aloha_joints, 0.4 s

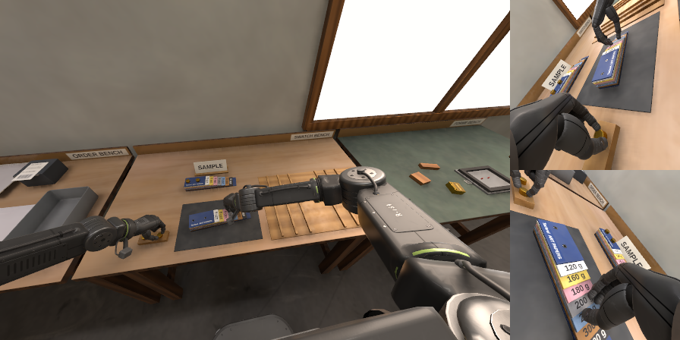R joints 69 25 -102 96 33 -48 62, 504 13 28, 2 2 -100, 84 55 2, 15, tips 13 26 105, 17 54 105, 3 54 105, -11 54 102, -23 55 92. L joints 83 68 -122 105 76 -17 0, 458 280 27, 0 0 -100, -75 66 0, 5, tips 13 -27 104, 13 -52 105, 6 -37 55, -8 -35 50, -18 -34 45. Torso joints 797. Base. Camera 129 -14 625, 70 -12 -70, -17 -98 0
[1.456, 1.191, -2.133, 1.825, 1.330, -0.297, 0.001, 0.06, 0.013, -0.027, 0.104, 0.013, -0.052, 0.105, 0.006, -0.037, 0.055, -0.008, -0.035, 0.050, -0.018, -0.034, 0.045, 1.208, 0.434, -1.786, 1.675, 0.579, -0.833, 1.081, 0.19, 0.013, 0.026, 0.105, 0.017, 0.054, 0.105, 0.003, 0.054, 0.105, -0.011, 0.054, 0.102, -0.023, 0.055, 0.092, 0.797, 0.000, 0.000, 0.000]

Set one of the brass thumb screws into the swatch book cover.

[1.457, 1.179, -2.137, 1.804, 1.370, -0.291, -0.033, 0.00, 0.013, -0.035, 0.102, 0.014, -0.044, 0.103, 0.006, -0.037, 0.055, -0.008, -0.035, 0.049, -0.018, -0.034, 0.044, 1.197, 0.419, -1.797, 1.639, 0.593, -0.822, 1.070, 0.29, 0.013, 0.027, 0.104, 0.019, 0.066, 0.107, 0.003, 0.058, 0.108, -0.011, 0.054, 0.102, -0.023, 0.055, 0.092, 0.796, 0.000, 0.000, 0.000]
